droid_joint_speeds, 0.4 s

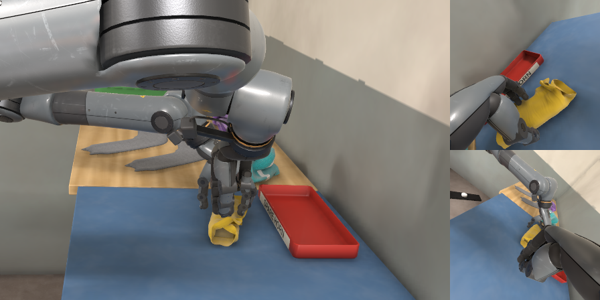R joints 96 68 -97 120 107 -33 -13, 512 -40 154, 1 1 -100, 25 97 1, 0, tips 16 43 122, 24 53 125, 6 51 125, -13 42 61. L joints 29 50 -35 102 49 -59 15, 625 206 42, 0 0 -100, -89 45 0, 59, tips 17 -9 124, 27 -85 125, 6 -85 124, -13 -40 67. Torso joints 624. Camera 183 -753 494, 39 87 -30, 92 -38 10

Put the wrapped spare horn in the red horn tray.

[0.00, 0.00, 0.00, 0.00, 0.00, 0.00, 0.00, 1.00, 0.000, 0.000, 0.000, 0.000, 0.000, 0.000, 0.000, 0.000, 0.000, 0.000, 0.000, 0.000, -0.01, -0.06, -0.05, -0.10, -0.05, 0.08, -0.03, 0.38, 0.000, 0.000, 0.000, 0.000, 0.000, 0.000, 0.000, 0.000, 0.000, 0.000, 0.000, 0.000, 0.000]
